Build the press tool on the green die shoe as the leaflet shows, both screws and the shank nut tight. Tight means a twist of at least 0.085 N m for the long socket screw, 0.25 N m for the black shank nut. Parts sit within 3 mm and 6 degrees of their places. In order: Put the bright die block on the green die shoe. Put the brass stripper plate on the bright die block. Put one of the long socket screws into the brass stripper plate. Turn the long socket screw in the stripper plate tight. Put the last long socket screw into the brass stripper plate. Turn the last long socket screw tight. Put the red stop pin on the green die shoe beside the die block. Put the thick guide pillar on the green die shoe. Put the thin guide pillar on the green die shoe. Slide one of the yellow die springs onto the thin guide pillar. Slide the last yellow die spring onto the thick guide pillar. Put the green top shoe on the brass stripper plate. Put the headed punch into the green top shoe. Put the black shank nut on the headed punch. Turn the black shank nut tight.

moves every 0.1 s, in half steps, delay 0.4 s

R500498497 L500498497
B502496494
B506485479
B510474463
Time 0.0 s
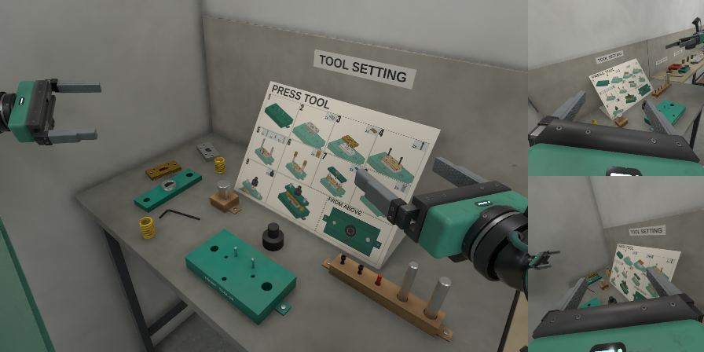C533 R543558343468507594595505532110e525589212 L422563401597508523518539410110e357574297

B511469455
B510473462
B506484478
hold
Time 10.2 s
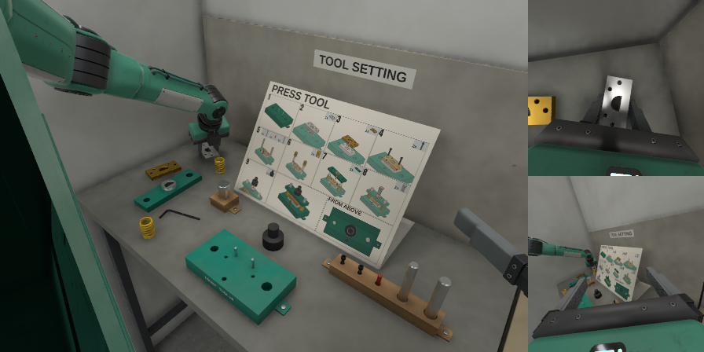C533 R566557322480507598598505519110e531590194 L454636485481591537589499546046e420539397

L513428416500440500500
L516446408500430500500
L519464405497424500500
L519472405497424500500
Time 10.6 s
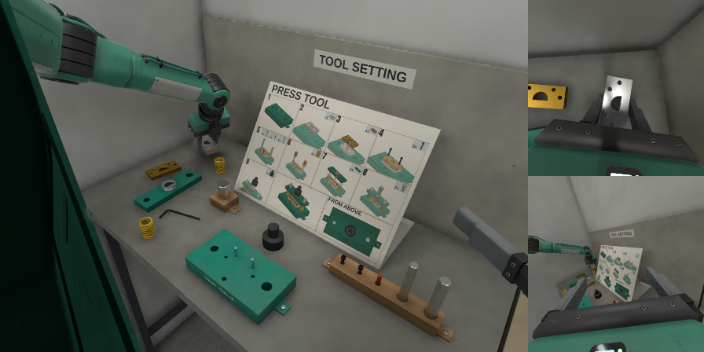C533 R566557322480507598598505519110e531590194 L455626481476591534582500558046e414535399

L519476402500424500500
L519480402500426500500e507508498
L520482400497426500500e506510497
L523484398497424500500e501514493
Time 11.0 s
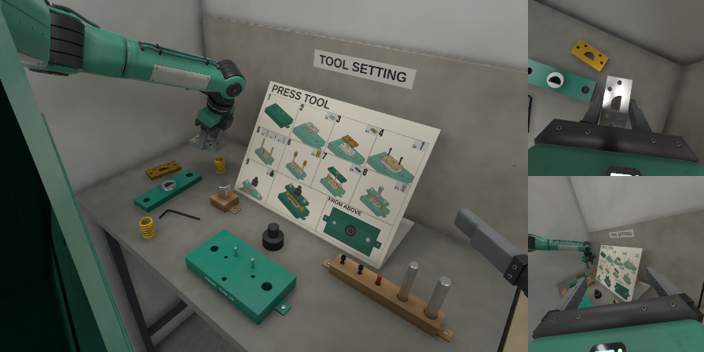C533 R566558322480507598598505519110e531590194 L459616462462591518542500591046e410531399

L524486399497424500500e496518490
L524486402499424501500e490514490
L524486402500424500500e481510491
L526486403500424500500e476508488
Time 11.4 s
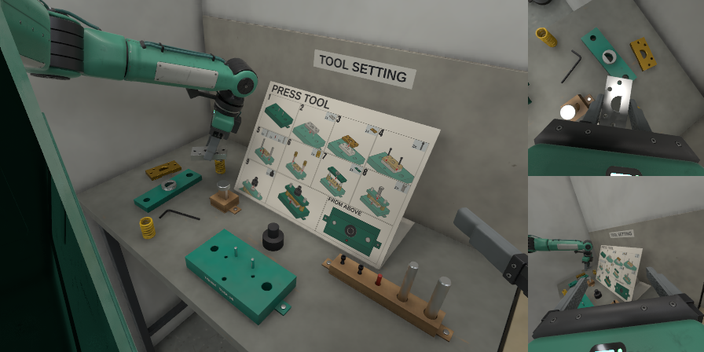C533 R566557322480507598598505519110e531590194 L463613441459591495489500599046e410533398

L527486402499424499500e471508487
L529486403499424499500e467502488
L529488406497424500500e464498488
L530486407497424500500
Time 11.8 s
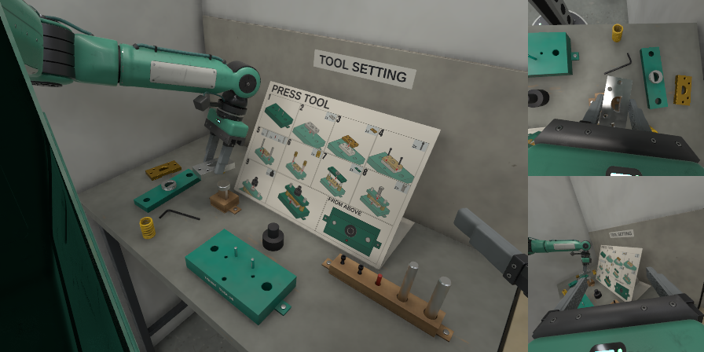C533 R566558322480507598598505519110e531589194 L469611421467591475438499578046e407535396

L532488406499424499500
L530490407499424499500
L530492407499424499500
L530494410499426499500
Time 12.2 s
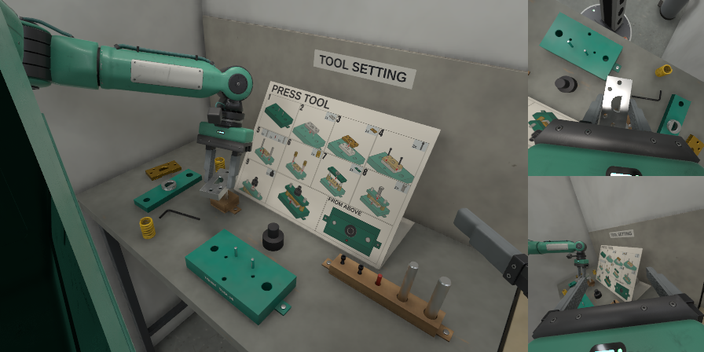C533 R566558322480507598598505519110e531590194 L475610401486591461406499533046e399535393

L529500414499428499500
L528504419497430497500
L522512427497438497500
L520522436499446499500
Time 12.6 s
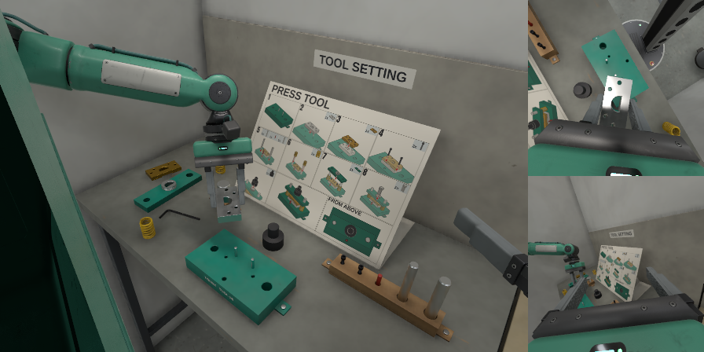C533 R566557322480507598598505519110e531590194 L481609382508591460402499479046e390532390

L514532456500462500500
L508534474499480499500
L503522491499492499500
hold
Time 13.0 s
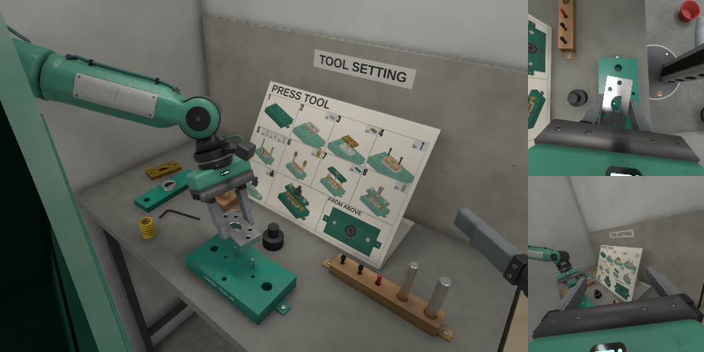C533 R566557322480507598598505519110e531590194 L487612366527591468424500435046e384532387

hold
L498494496
hold
hold
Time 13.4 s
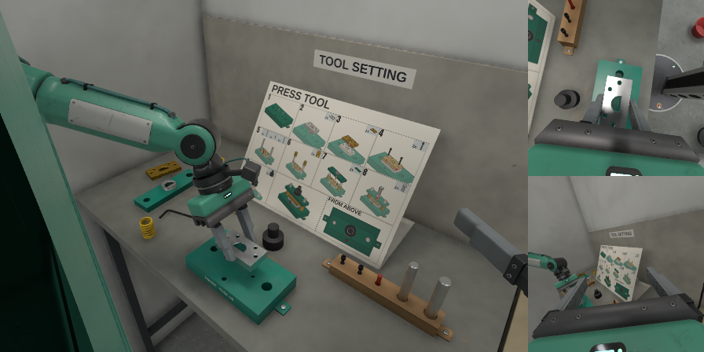C533 R566558322480507598598505519110e531590194 L489618362531591472433500425046e383539382

L499498499
L496502499
L494504497
L496504499
L496504499
L494504500
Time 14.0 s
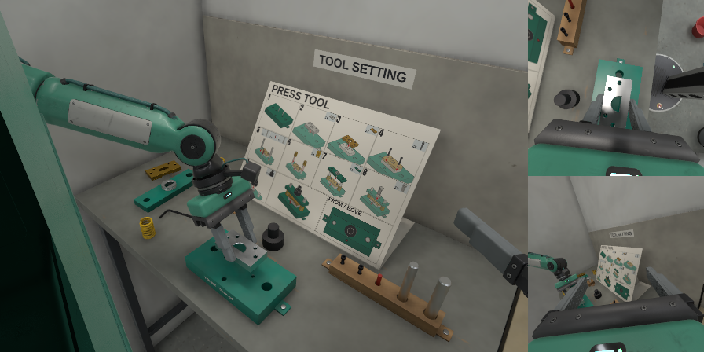C533 R566558322480507598598505519110e531590194 L488618362531591472433500425046e383539382

L494506500
L497506500
L498506496
L500504497
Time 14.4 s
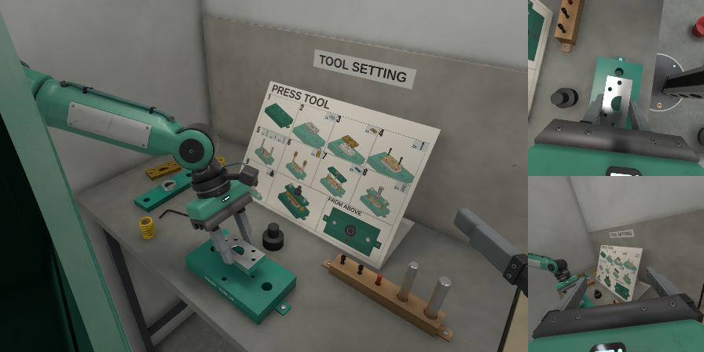C533 R566557322480507598598505519110e531590194 L487620362531591472433500425046e383540382

L499506499
L498506496
L498506496
L498506496
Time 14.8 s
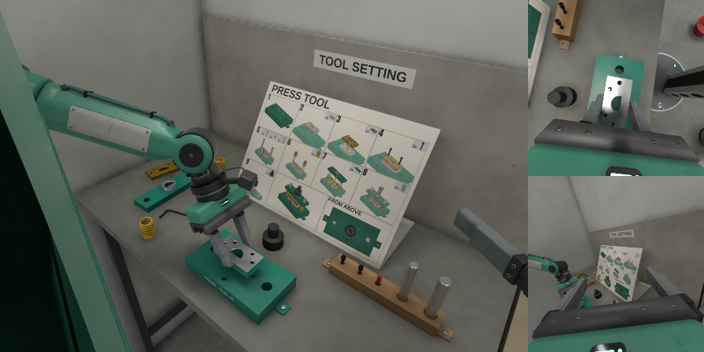C533 R566558322480507598598505519110e531590194 L487623363531591472433500425046e383540381

L498506496
L498506496
L498506496
L498506496
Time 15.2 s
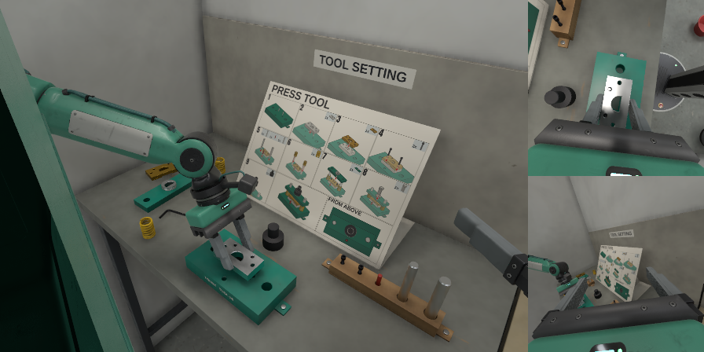C533 R566558322480507598598505519110e531590194 L487624363531591472433500425046e383542381

L497508497
L497508497
L498504496
hold
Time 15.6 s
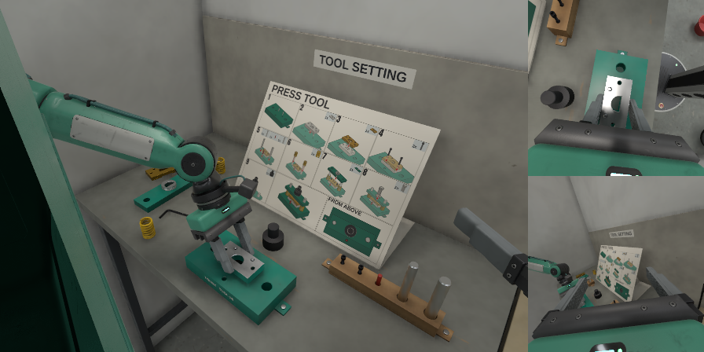C533 R566558322480507598598505519110e531590194 L487627363531591472433500425046e383543380

hold
L498502496500500500510
L498494496
L498472496
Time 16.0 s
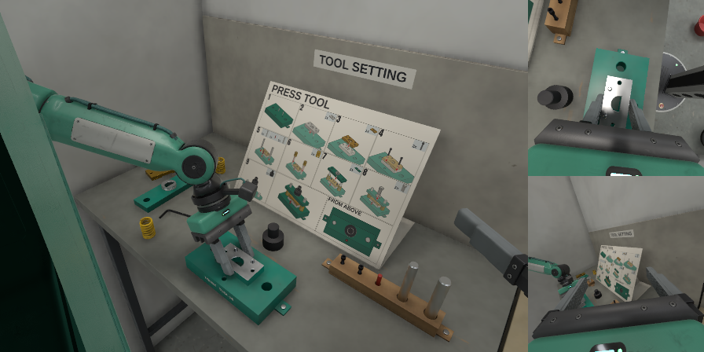C533 R566557322480507598598505519110e531590194 L487628363531591472434500425046e384544379

L497448503503500500504
L478438529506502506500
L460440559512504511506
L447456579514504514500
L440474592516504518506
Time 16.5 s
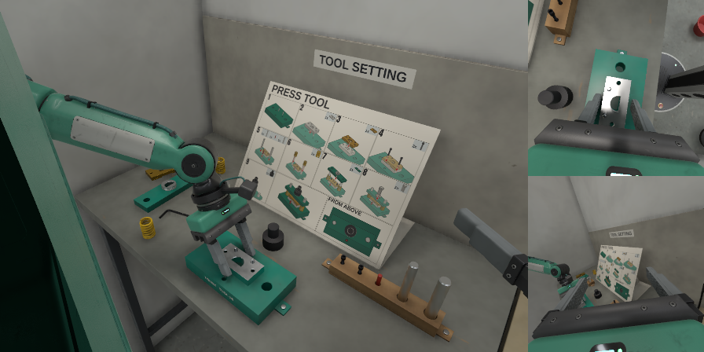C533 R566558322480507598598505519110e531590194 L487626362531591471434499425056e383543380

L437486595517506519500
L436492599519506518506
L436498599519506518500
L435500598519506518506
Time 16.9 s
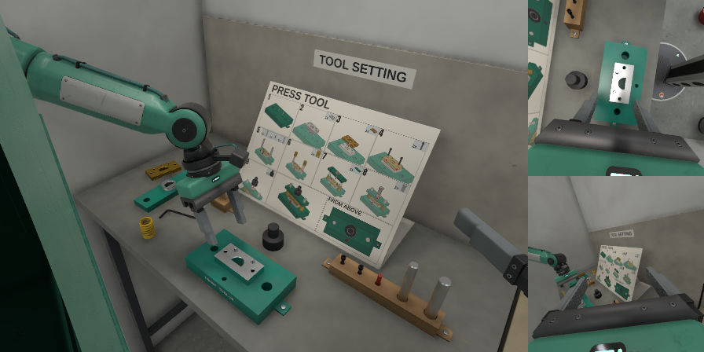C533 R566557322480507598598505519110e531590194 L479615374524594478432500427066e380527387

L435500598519506518500
L436500596519504518506
L436500599522504518500
L436500599522506518505
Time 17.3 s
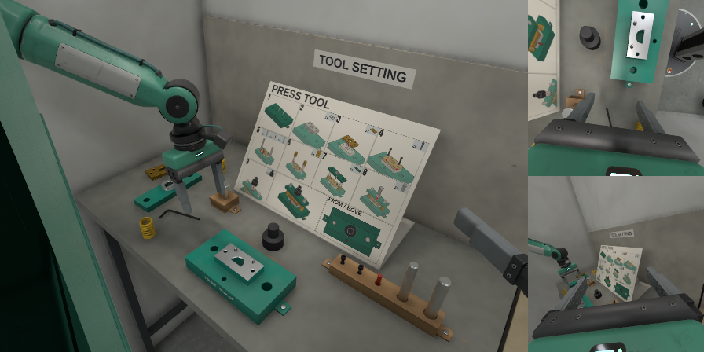C533 R566557322480507598598505519110e531590194 L466613396510599489429500430078e380512391

L439502596520506516500
L442502593519504515505
L444504588519504515500
L444508585519504515504
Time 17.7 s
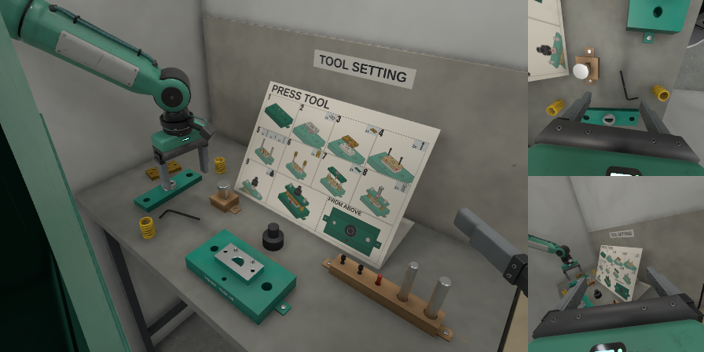C533 R566557322480507598598505519110e531590194 L452614417497600503426500433090e380505393

L448512578517504514500
L452516573516504512504
L458526565514504511500
L466534553513504510500
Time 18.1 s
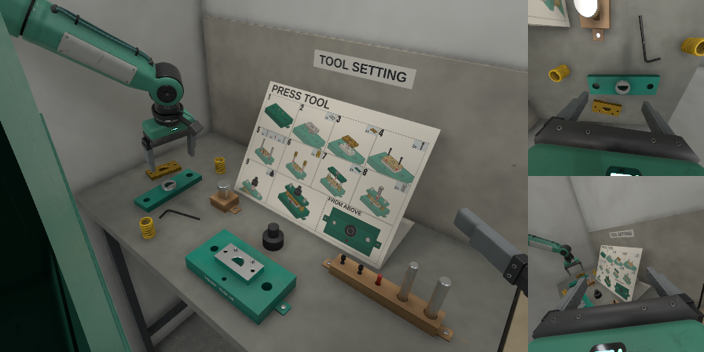C533 R566557322480507598598505519110e531590194 L439615438486598517423500436100e380506393

L478542535509502505500
L492542514506500503500
L499526501
L500506497
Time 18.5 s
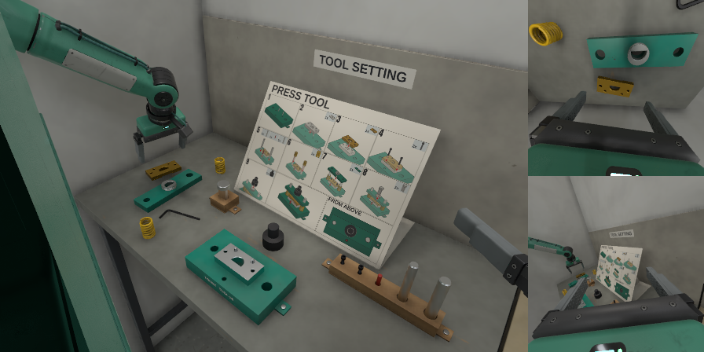C533 R566557322480507598598505519110e531590194 L428619454478593528421500438108e381514392

L500498497
hold
L500500497
L498516496501502499500
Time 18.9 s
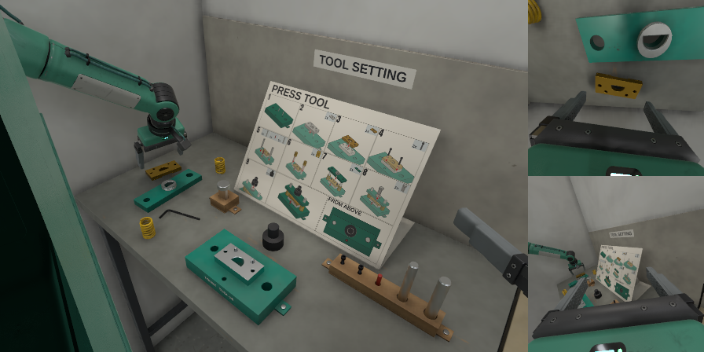C533 R566558322480507598598505519110e531590194 L425627460475591532421500439108e383524390

L500534494
L500540494
L500532497
L500518497
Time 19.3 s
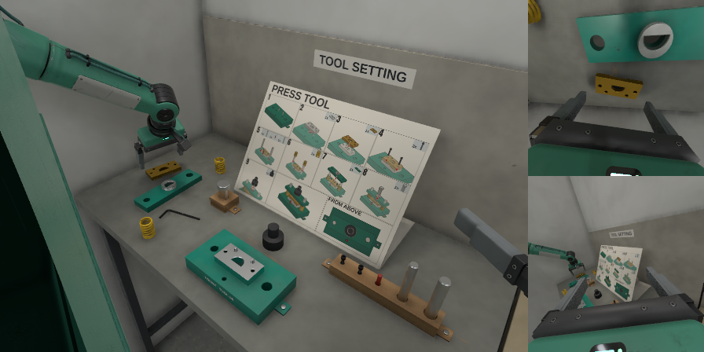C533 R566557322480507598598505519110e531590194 L425628460475591532421500439108e383524390

hold
hold
L500498497500500500469
hold
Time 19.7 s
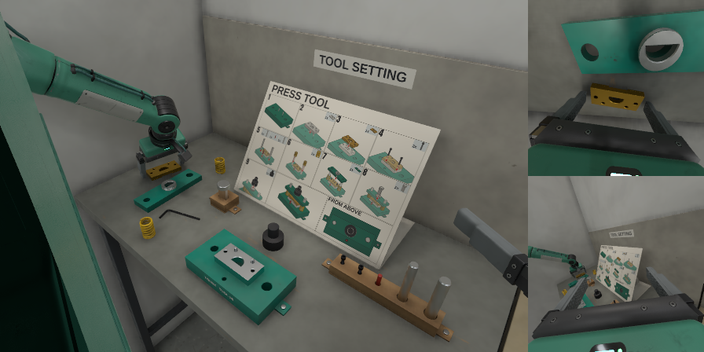C533 R566557322480507598598505519110e531590194 L425636459476591533420500439108e385531388

hold
L499496499
hold
hold
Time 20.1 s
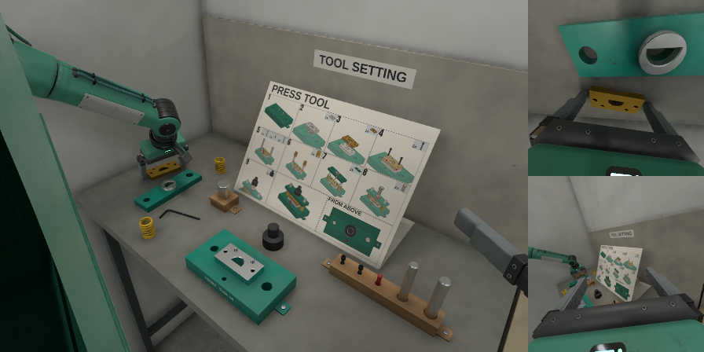C533 R566557322480507598598505519110e531590194 L425636459476591533420500440108e385532388

hold
hold
L499496499
hold
L497496497
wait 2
L503472494501502499500
L508448486501506499500
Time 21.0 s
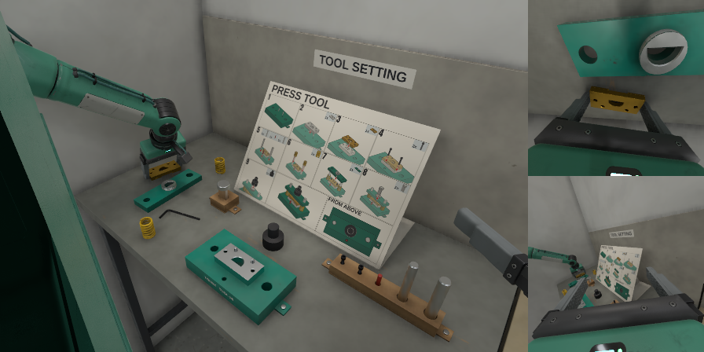C533 R566557322480507598598505519110e531590194 L425636459475591532420500439092e385532388

L524432460500518500500
L542434430500528500500
L554444411501534501500
L558458407501536501500
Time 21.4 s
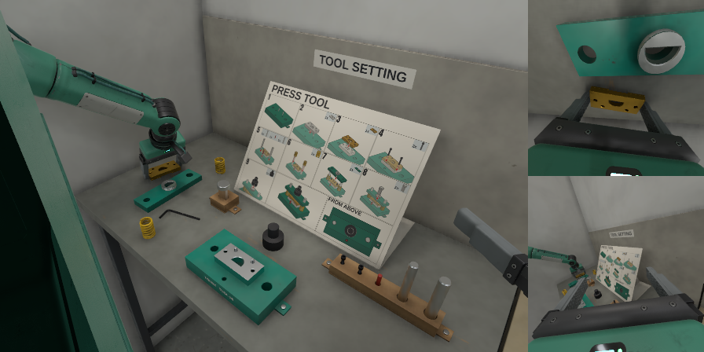C533 R566558322480507598598505519110e531590194 L425635459476591533420500440092e384530388

L558468404500538500500
L560474405500540500500
L560478402500540500500
L560480402500540500500
